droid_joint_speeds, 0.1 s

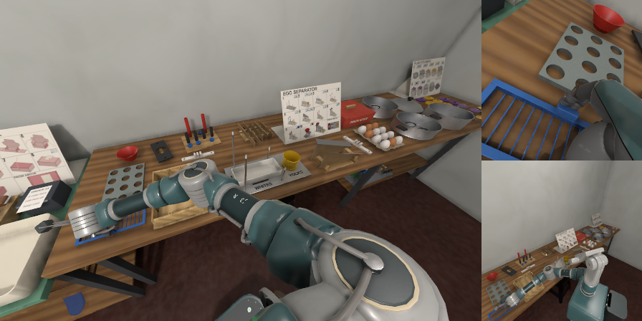R joints 71 -6 -98 62 -144 65 -76, 623 206 26, 7 24 -97, 97 -26 1, 87, tips 15 -3 125, 24 98 126, 7 99 125, -10 42 56, -22 42 51. Torso joints 741. Base. Head -35 45. Camera 121 -47 625, 58 -40 -71, -57 -82 0

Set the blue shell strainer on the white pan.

[0.14, 0.05, 0.07, 0.17, 0.11, 0.15, -0.03, 0.25, 0.000, 0.000, 0.000, 0.000, 0.000, 0.000, 0.000, 0.000, 0.000, 0.000, 0.000, 0.000, 0.000, 0.000, 0.000, 0.000, 0.000, 0.000, 0.00, 0.00, 0.00]
